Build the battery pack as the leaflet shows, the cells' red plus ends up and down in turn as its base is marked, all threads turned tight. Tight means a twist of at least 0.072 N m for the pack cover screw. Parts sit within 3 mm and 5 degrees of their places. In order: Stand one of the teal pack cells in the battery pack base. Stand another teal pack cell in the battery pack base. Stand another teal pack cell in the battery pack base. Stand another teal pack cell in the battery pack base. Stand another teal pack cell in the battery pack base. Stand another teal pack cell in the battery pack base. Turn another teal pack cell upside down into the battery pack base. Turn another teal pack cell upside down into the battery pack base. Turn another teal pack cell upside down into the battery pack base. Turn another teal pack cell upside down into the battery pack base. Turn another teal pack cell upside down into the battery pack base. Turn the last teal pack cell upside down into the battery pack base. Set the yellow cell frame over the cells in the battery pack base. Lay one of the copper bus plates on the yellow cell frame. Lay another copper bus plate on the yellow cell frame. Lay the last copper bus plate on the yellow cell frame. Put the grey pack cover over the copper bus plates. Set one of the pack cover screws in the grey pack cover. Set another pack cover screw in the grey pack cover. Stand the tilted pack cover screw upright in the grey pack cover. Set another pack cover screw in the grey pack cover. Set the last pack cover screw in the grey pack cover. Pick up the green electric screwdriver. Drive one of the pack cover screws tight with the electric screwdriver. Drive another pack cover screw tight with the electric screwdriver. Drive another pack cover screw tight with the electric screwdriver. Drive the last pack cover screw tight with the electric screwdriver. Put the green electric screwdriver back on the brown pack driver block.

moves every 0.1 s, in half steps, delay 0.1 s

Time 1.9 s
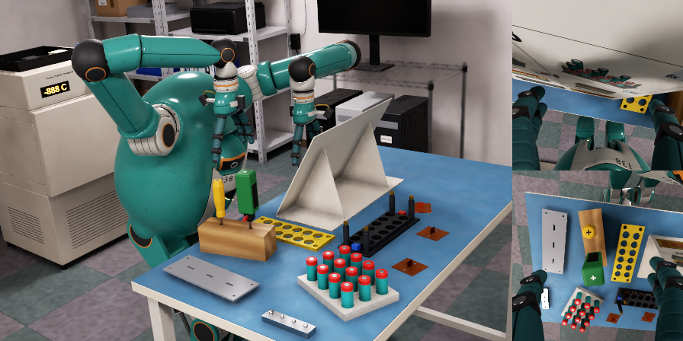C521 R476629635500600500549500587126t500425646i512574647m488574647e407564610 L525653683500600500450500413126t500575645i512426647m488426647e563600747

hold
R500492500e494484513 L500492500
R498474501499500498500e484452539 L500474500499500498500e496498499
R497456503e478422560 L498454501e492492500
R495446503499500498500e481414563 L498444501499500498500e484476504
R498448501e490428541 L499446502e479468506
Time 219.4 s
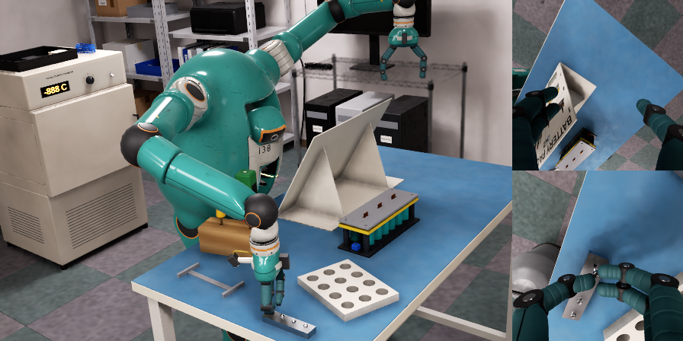C521 R496689551504599510521490597002t500489629i512509631m488506630e433605580 L607620752499600500599501487100t500559645i512442647m488442647e564573812

R519414522500498500500
R534430547500494500500
R551460569502492501500
R563486583502490501500
R568500589500490500500
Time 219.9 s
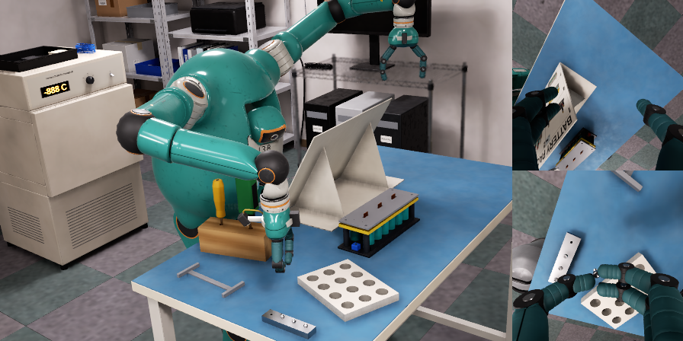C521 R504672563504599510516490598001t500489629i512508631m488506630e432598580 L607620753499600500599501487100t500559645i512442647m488442647e564573812

R566500588500490500500
R566500588502490501500
R568500589502490501500e561516497
R565502590500490500500
R565500590501490498500
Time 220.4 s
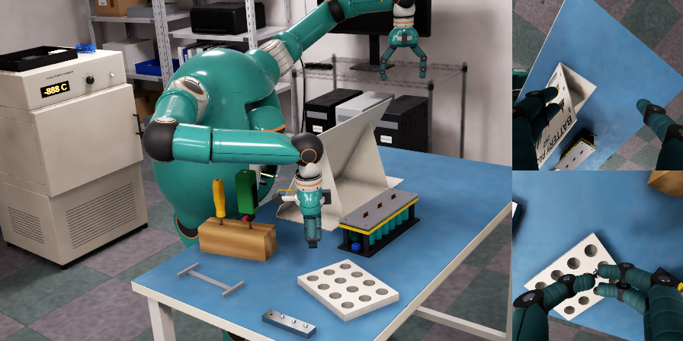C521 R523672587503599510507490599001t500489629i512508631m488506630e445603579 L607619752499600500599501487100t500559645i512442647m488442647e564573812

R565502590502488501500
R568500589500488500500
R566500588501490498500
R565500590501490498500
R565500590500490500500
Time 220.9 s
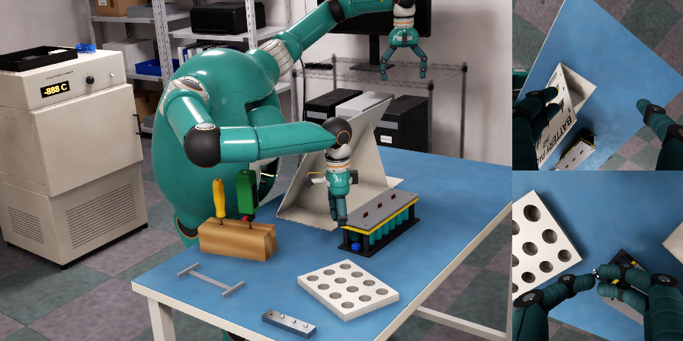C521 R542672614502599511495489599001t500489629i512508631m488506630e471610583 L607620752499600500599501487100t500559645i512442647m488442647e564573812

R565500590500490500500
R565500590500490500500
R567500591500490500500
R565500590501490498500
R566500588501490498500
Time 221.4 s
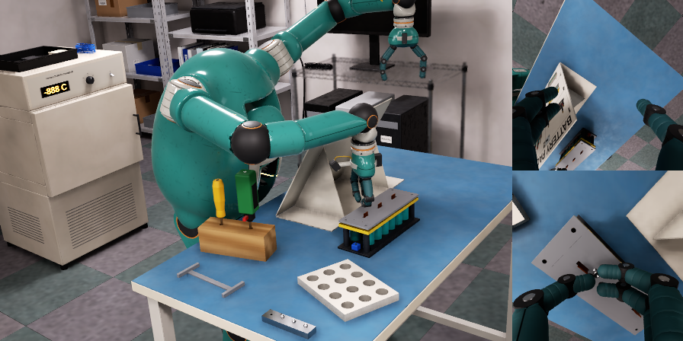C521 R559672636500599511487490599001t500489629i512508631m488506630e491613592 L607620752499600500599501487100t500559645i512442647m488442647e564573812

R565500590500488500500
R563500589500488500500
R564502587501490498500
R561502583501492498500
R548508564501494498500
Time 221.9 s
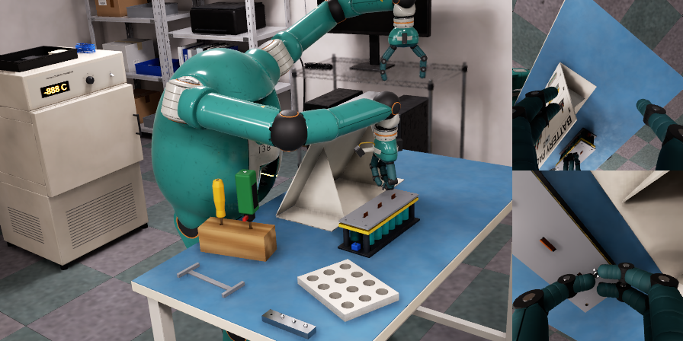C521 R578672662499599511476489597001t500489629i512508631m488506630e515614616 L607620752499600500599501487100t500559645i512442647m488442647e564573812

R533512545501494498500
R517508522
hold
hold
R498502499
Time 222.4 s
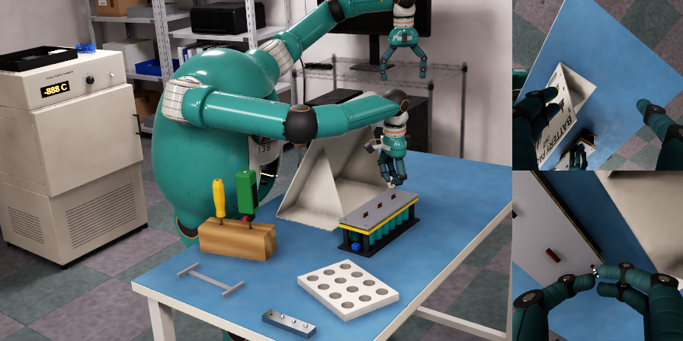C521 R582674668500599511474489596001t500489629i512508631m488506630e519614623 L607620752499600500599501487100t500559645i512442647m488442647e564573812

hold
hold
R502506499
R507514498
R504518499
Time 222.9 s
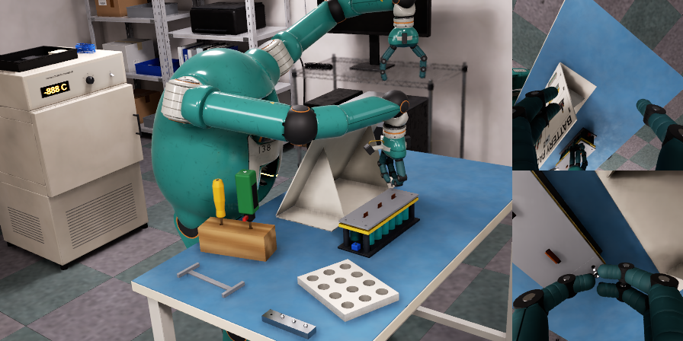C521 R583675668500599511474489596001t500489629i512508631m488506630e519615623 L607620752499600500599501487100t500559645i512442647m488442647e564573812

R502516499
R501512498
R500510500
R500510500
R500508500
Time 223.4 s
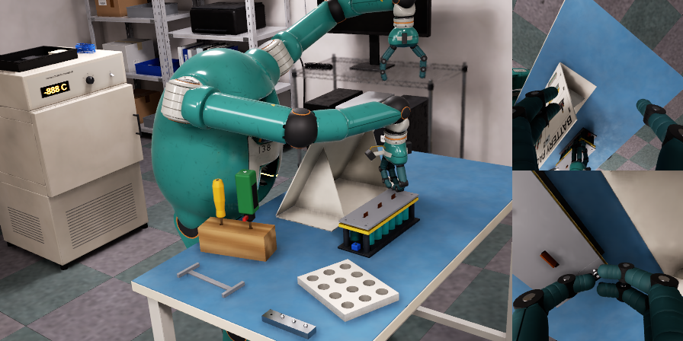C521 R583679668500599511474489596001t500489629i512508631m488506630e519617624 L607620752499600500599501487100t500559645i512442647m488442647e564573812

R500506500
Rt500501500
R500498500
R500494500
hold
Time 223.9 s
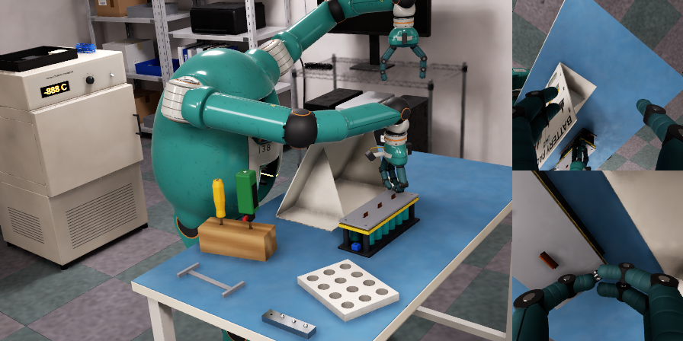C521 R583679668500599511474489596001t500489629i512508631m488506630e519617624 L607620752498600500599501487100t500559645i512442647m488442647e564573812

hold
hold
hold
R500502500
hold
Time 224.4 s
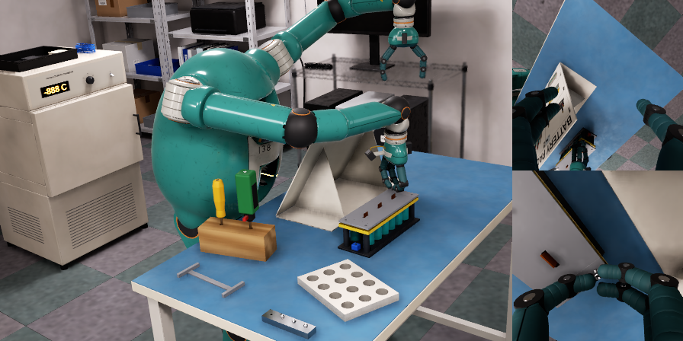C521 R583679668500599511474489596001t500489630i512509631m488506630e519617624 L607620752499600500599501487100t500559645i512442647m488442647e564573812

R500502500
hold
R502502501
hold
R501500502
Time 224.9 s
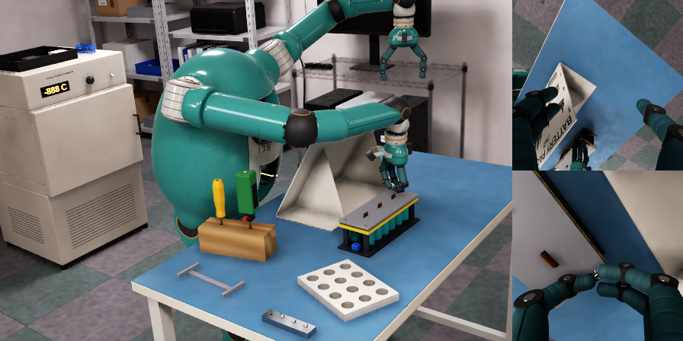C521 R583679668500599511474489596001t500489630i512509631m488506630e519617624 L607620752499600500599501487100t500559645i512442647m488442647e564573812

R499500502
hold
R498500499
R498500499
hold
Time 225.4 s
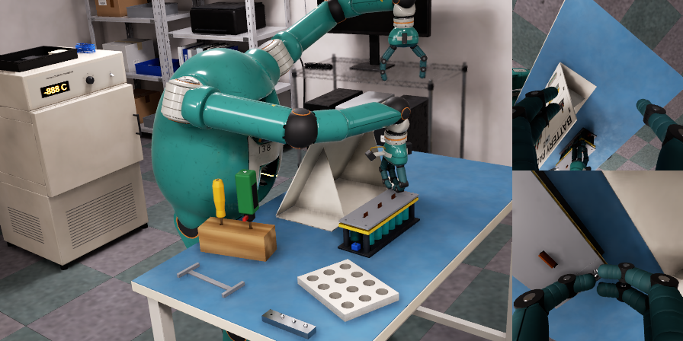C521 R583679668500599511474489596001t500489630i512509631m488506630e519617624 L607620752499600500599501487100t500559645i512442647m488442647e564573812

hold
R500502500
R500506500
hold
R500502500499500502500
